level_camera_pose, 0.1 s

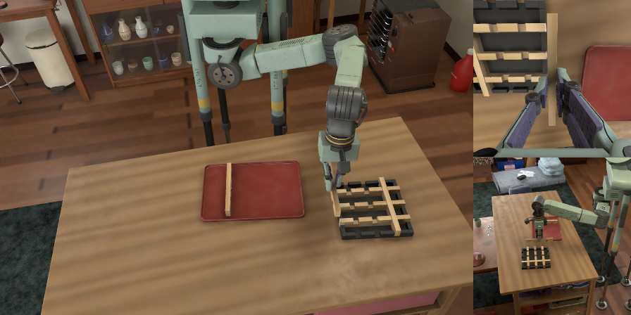R 171 812 687, -1 100 0, -100 -1 1, 11. Base. Camera 906, -6 72 69, 100 8 0
R543703422499600500400499501011 B500500500

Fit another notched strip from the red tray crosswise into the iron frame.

R557704417500600500400500500000
